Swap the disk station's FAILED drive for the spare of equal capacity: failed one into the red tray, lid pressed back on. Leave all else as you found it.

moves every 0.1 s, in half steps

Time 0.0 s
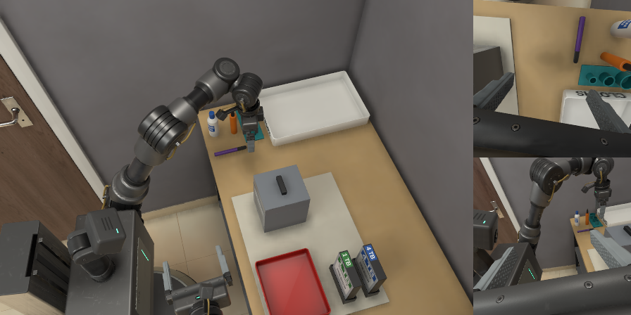C558 R466730331474524593596497528110e488770235 L499782450500600500491500600110e444720412

hold
R500498500 L500498500
R500494500e500494500 L500494500e500494500
R500486500e500486500 L500486500e500486500
R498478500e500478500 L500478500e502478498
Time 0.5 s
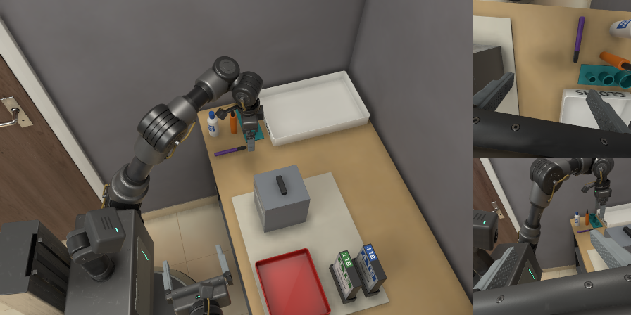C558 R466729331474524593596497528110e488769235 L499781450500600500491500600110e444719412

R498472500e500472500 L498472500e502470498
R500464500e500464500 L500464500e500464498
R500458500e500458500 L500458500e500458500
R500452500e500452500 L500450500e498454502
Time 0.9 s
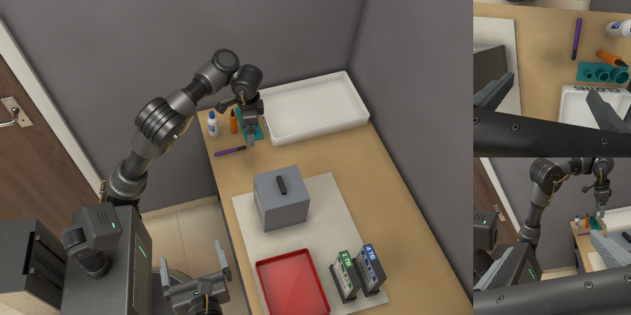C558 R466721331474524593596497528110e488762235 L499773450500600500491500600110e444713412

R498446500e498446502 L498446500e496452506
R500442500e496444502 L500442500e492450510
R500448500e498450500 L500450500e496452504
R500452500e500452500 L500452500e500454502
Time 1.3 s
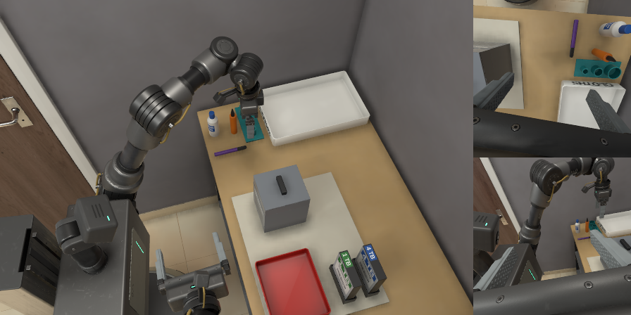C558 R466711331474525593596497528110e488751236 L499763450500600500491500600110e443703413

R500456500e500456500 L500454500e502454498
R500454500e500454500 L500454500e500454498
R500454500e500454500 L500454500e500454500
R500452500e500454500 L500452500e498454502
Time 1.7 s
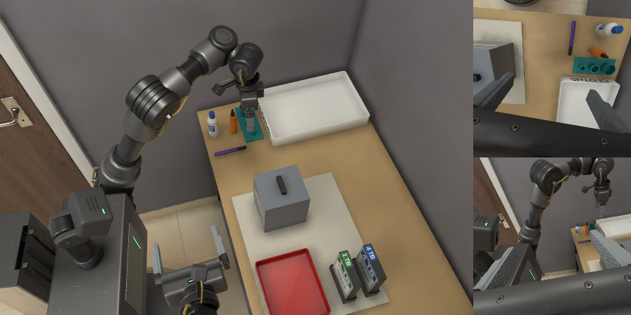C558 R466702331474525593596497528110e488743236 L499754450500600500491500600110e443694413

R500454500e500454500 L500454500e500454500
R500454500e500454500 L500454500e500454500
R498456500e500456500 L500456500e502456498
R500456500e500456500 L500454500e500454500
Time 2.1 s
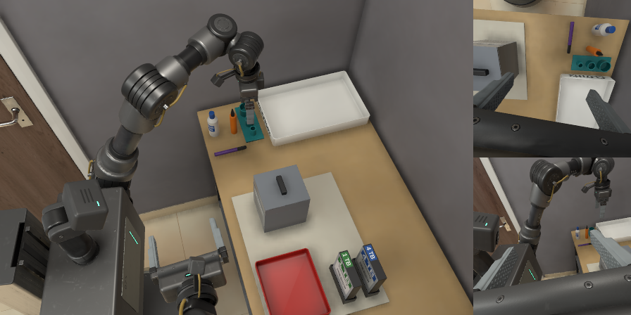C558 R466693331474524593596497528110e488734236 L499745450500600500491500600110e443685413

R500456500e500456500 L500456500e502454498
R500452500e500454500 L500452500e500454500
R500452500e500452500 L500452500e500454500
R498454500e500454500 L498454500e500454500
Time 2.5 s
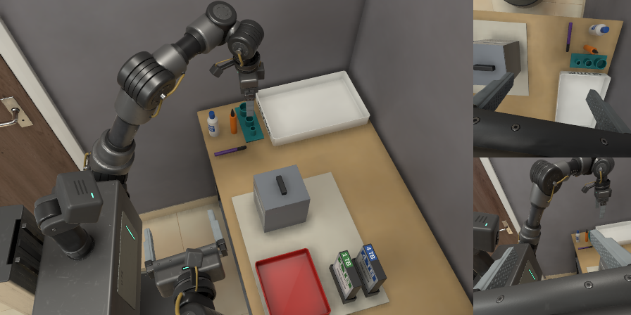C558 R466684331474524593596497528110e488724236 L499736450500600500491500600110e443676413

R498456500e500456500 L498456500e500456498
R500456500e500456500 L500456500e500456500
R500456500e500456500 L500456500e500456500
R500456500e500456500 L500456500e500456500
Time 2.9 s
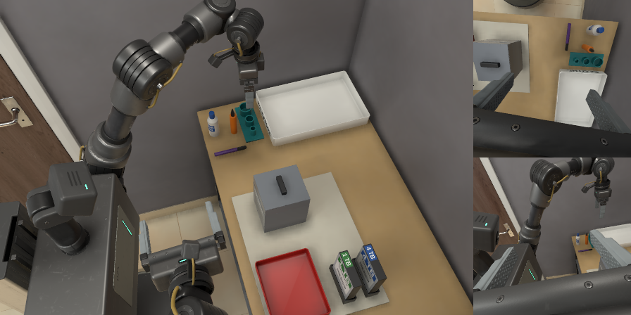C558 R466675331474524593596497528110e488716236 L499727450500600500491500600110e443668413

R500456500e500456500 L500456500e500456498
R500456500e500456500 L500456500e502454498
R500454500e500454500 L500454500e500454500
R500454500e500454500 L500454500e500454500
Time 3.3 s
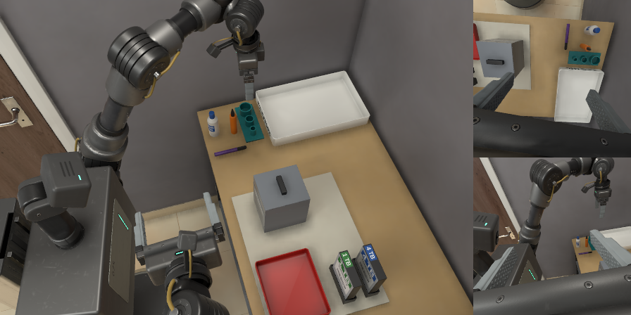C558 R466666331474524593596497528110e488707236 L499718450500600500491500600110e443659413

R500452500e500452500 L500452500e498454502
R498456500e500456500 L498456500e500456500
R498454500e500454500 L500454500e500456502
R500454500e500454500 L500454500e500456500
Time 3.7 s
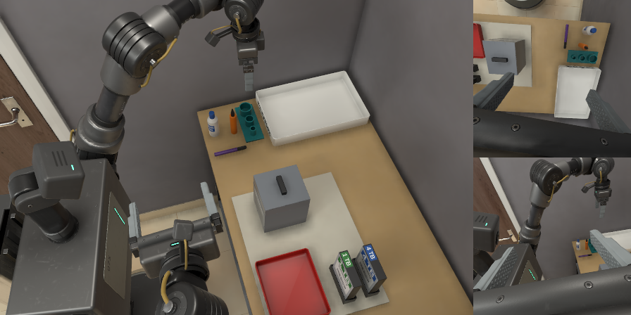C558 R466657331474524593596497528110e488698236 L499709450500600500491500600110e443650413

R500454500e500454500 L500454500e500454500
R500454500e500456500 L500456500e500454498
R500456500e502456500 L500456500e502454498
R500454500e500454500 L500452500e500454500
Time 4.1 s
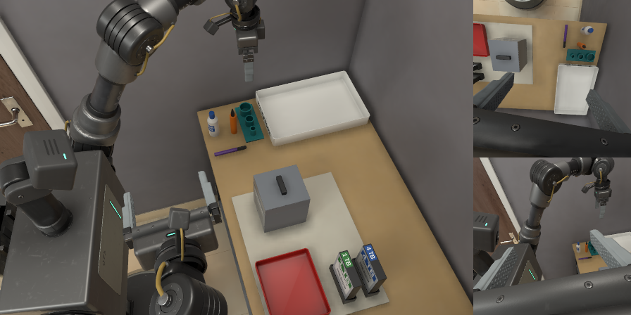C558 R466649331474524593596497528110e488689236 L499701450500600500491500600110e443641413

R500454500e500454500 L500452500e500454500
R498454500e500454500 L500454500e500454500
R498456500e500456500 L498456500e502454498
R500454500e500454500 L498454500e500454498
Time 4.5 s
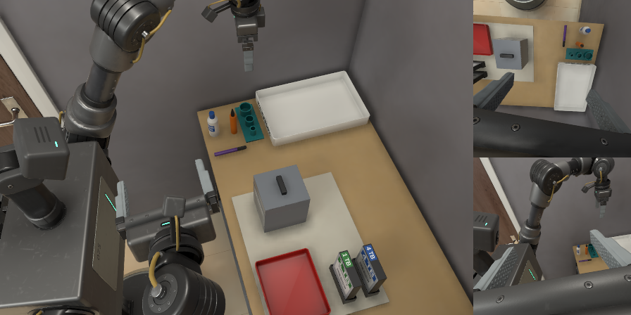C558 R466640331474524593596497528110e488681236 L499692450500600500491500600110e443632413

R500454500e500456500 L500456500e500454498
R500460500e502458500 L500460500e504456496
R500466500e504466498 L500466500e508458490
R500474500e502474498 L500474500e506468492
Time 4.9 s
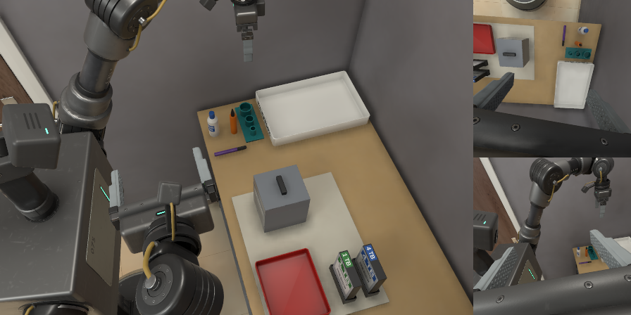C558 R466632331474524593596497528110e488672235 L499684450500600500491500600110e444623412

R500482500e500482498 L500482500e504480496
R500490500e500490500 L500490500e500490500
hold
hold
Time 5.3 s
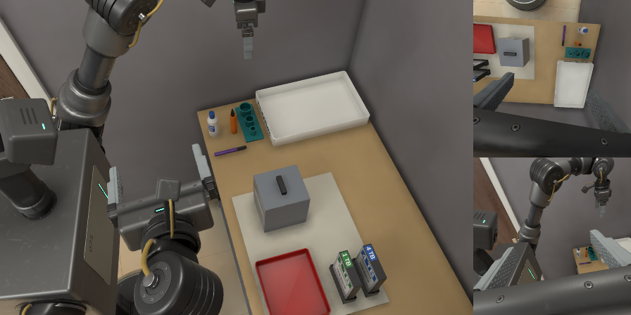C558 R466631331474524593596497528110e488670235 L499683450500600500491500600110e444620411

hold
hold
B499500501
B493500509
B482500523
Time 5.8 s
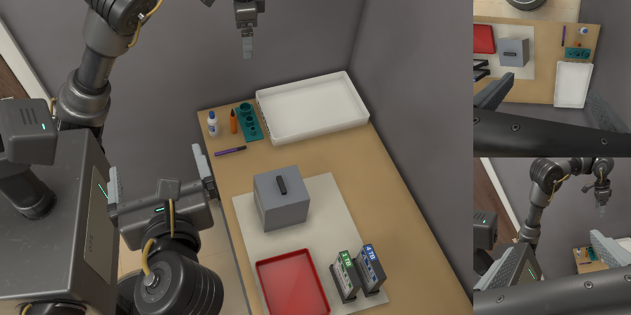C558 R466631331473524593596497528110e488670236 L498683450500600500490500600110e443620412

L492498502 B473499534
B474499533
B486500518
L502498498
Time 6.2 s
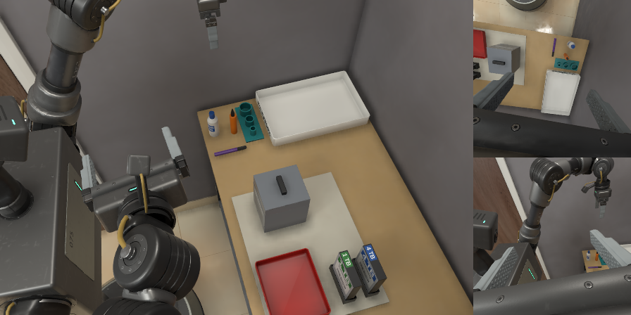C558 R453630338466525591593496536110e487670244 L475682459501600500482500598110e427620415

hold
hold
hold
hold
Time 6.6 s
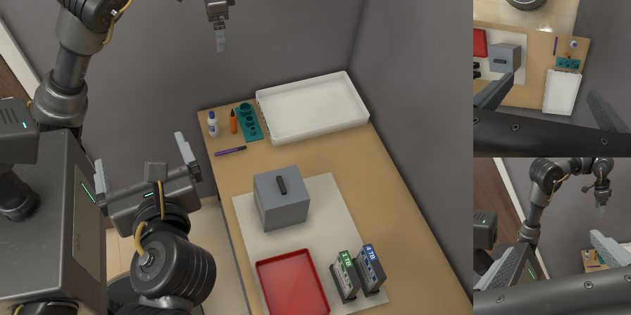C558 R460631336466524591593497536110e487670243 L481683457499600500482500598110e428620415

L480496507
hold
hold
hold
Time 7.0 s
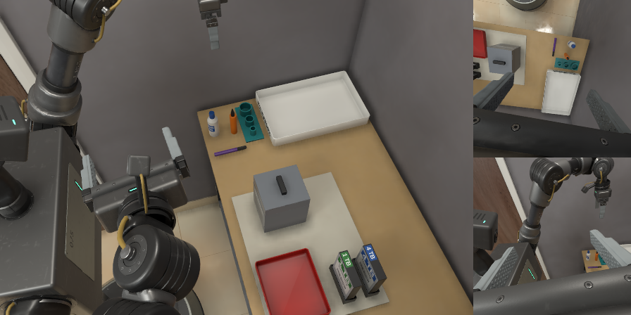C558 R455630337466525591593496536110e487670243 L477682458500600500482500598110e428620415

hold
R504514504498506500500 L502512492496492502460
R510530508498512500500 L505526486492484504460
R531556513496520502500 L517546473488476507460
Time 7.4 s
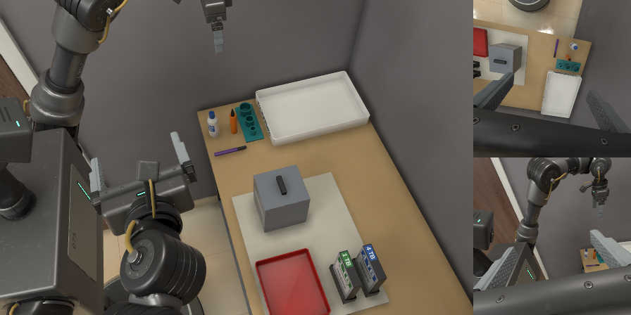C558 R458633337469525592594497533110e487671242 L480685456498600498478502597106e429621416

R555576513494528504500 L528558465486470509460
R569592513492534506500 L536566458484466511460
R569600513490536506500 L534566458483466511469
R563600513490536504500 L530564461482466509500
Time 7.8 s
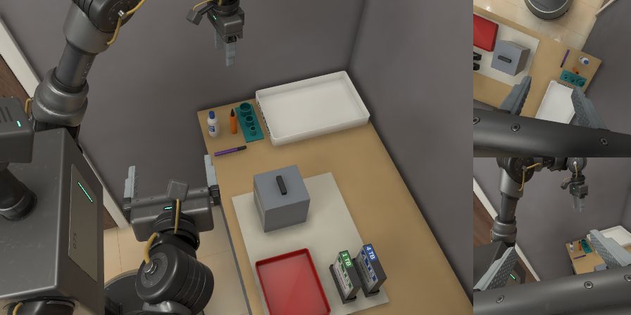C558 R470650340487528595599502513110e488680237 L486697449493599487457509590055e434625420

R561600517490536504500 L526562463482464509500e533530528
R561600515490536504500 L528564463482464509500e537534526
R565600513490536504500 L532564460483466511500e543542522
R569602511492538504500 L534564458483466511500e547546518
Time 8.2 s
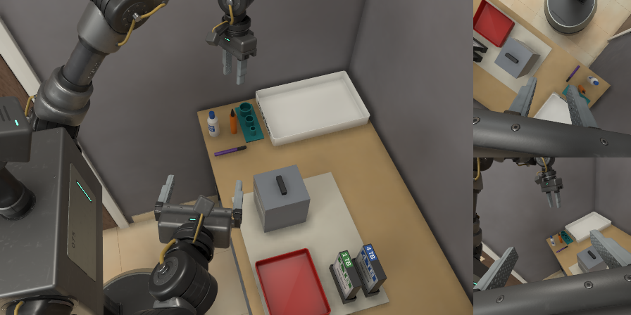C558 R481669343509534593599505488110e488687235 L491709441491596474436515576046e441631425

R567602511492538504500 L534564458483466511500e549550514
R565600513492536506500e504516502 L532562460482464509500e547550512
R561598513490536504500e504510508 L530562463482466509500e545550510
R563600511490536504500e506506510 L530562463482464509500e542552506
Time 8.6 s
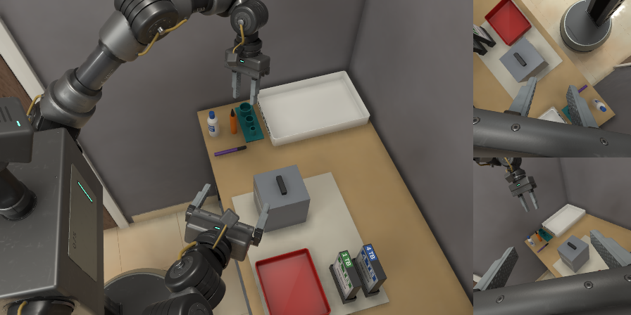C558 R495689345530540586593507464110e489692235 L497722433492592461419517557046e450641427

R563602511490536504500e511506521 L534562460483466511500e540554504
R565602509492538506500e511500525 L536564460484466511500e538554504
R565602509492538506500e514496533 L536564460483466511500e536554502
R563600509490538504500e514490539 L534562462482464509500e536554498
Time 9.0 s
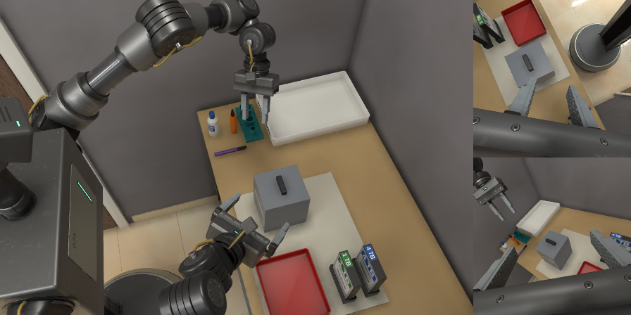C558 R507709346549546574581508442110e491693240 L504734425495586450408515535046e458652428

R561598509490536504500e518494551 L532560462482464509500e534554496
R561598509490536504500e519492559 L532562462484466509500e532554494
R562600507490538504500e519500567 L534562462484466511500e530556495
R562600507490538504500e520494573 L536562462484466511500e528556495
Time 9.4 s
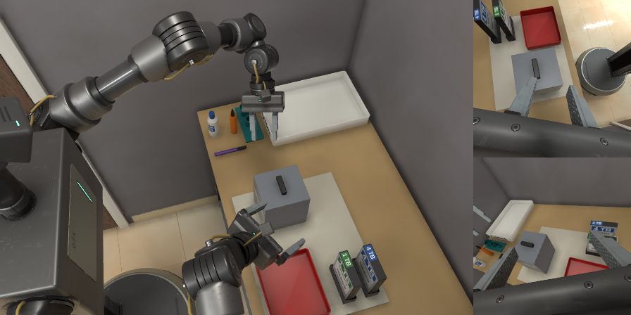C558 R519729348563552557564506423110e495692250 L510746418503580440401511510046e465663427

R560602507492538506500e518500581 L536562462482464509500e528558493
R560600507492538506500e514496585 L534562462482464509500e526556491
R558598507490536504500e512510590 L532560466484466509500e523556489
R556592507490534504500e510522590 L529550471486472507500e519550489
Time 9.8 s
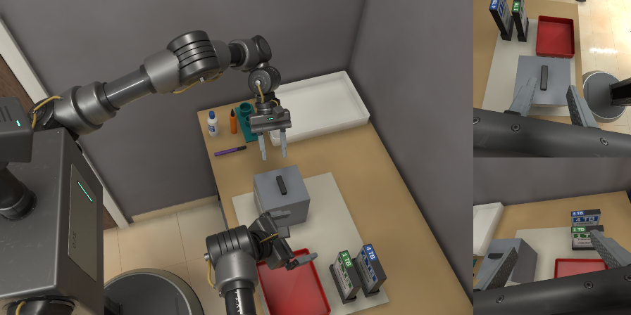C558 R531748349573557537543503410110e498693266 L517758411512574434401504486046e470674425

R550588506492532504500e506518588 L523540477490478506500e514538489
R540570504494528504500e501512572 L513522485494488504500e508524494
R528548503496520502500e501512552 Le502508498
R512524501
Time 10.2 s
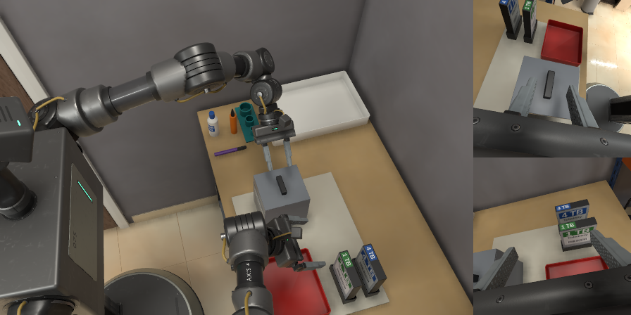C558 R539763350577560521526500403110e499696280 L521764407517571431403499476046e472679424

L498498500500500498500
R500500500
hold
hold
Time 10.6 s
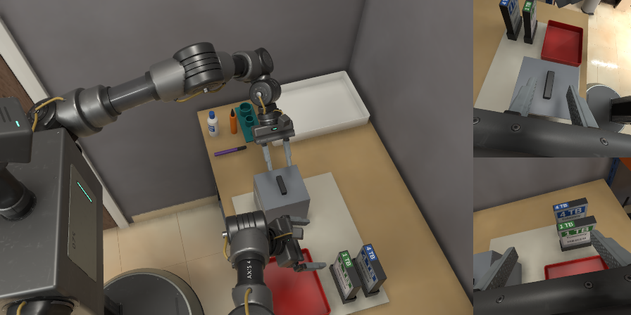C558 R540764350577561520524500403110e499697280 L520764407517571431403500476046e471679424

L502510492
L503524482500498500500
L507540470
L510550465500498500500
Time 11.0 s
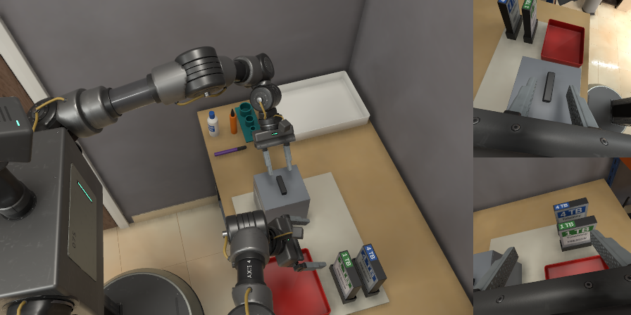C558 R540764350577561520525500403110e499697280 L521768404518571432403500475046e472682422

L509552470
L505548482
L502540492
L500532498
